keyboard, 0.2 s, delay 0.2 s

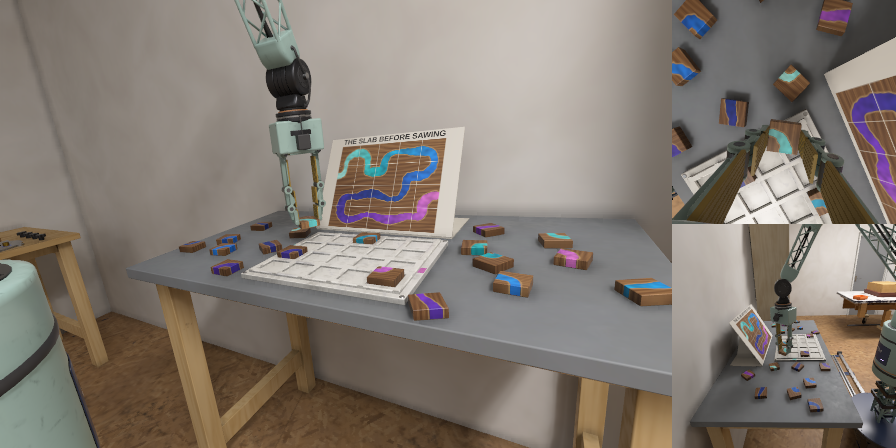R -102 196 901, 0 100 0, 91 0 41, 50. Base. Camera 1102, -3 25 97, 99 11 0

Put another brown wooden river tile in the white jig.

> d11 f8 s4 q12 x9
